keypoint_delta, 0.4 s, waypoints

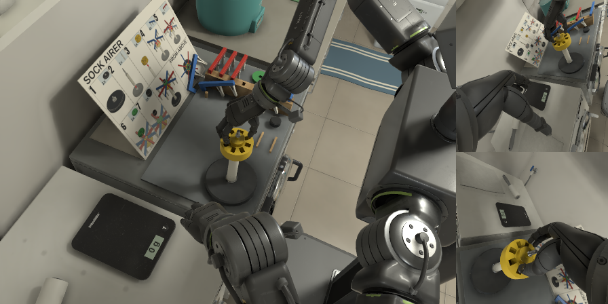R 71 696 505, -1 100 1, -97 0 -25, 45, tips 13 10 105, 20 68 106, 5 68 106, -8 34 55, -18 33 50. L 20 595 218, 4 100 -8, 50 -8 -86, 81, tips 13 10 103, 18 -89 104, 3 -90 105, -11 -90 102, -24 -88 86. Base. Camera 939, 6 83 55, 100 -7 0

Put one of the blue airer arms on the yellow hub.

R500498501497499499505499501t500501500i500500500m500500500r500500500l500500500 L500500500t500500500 B500500500
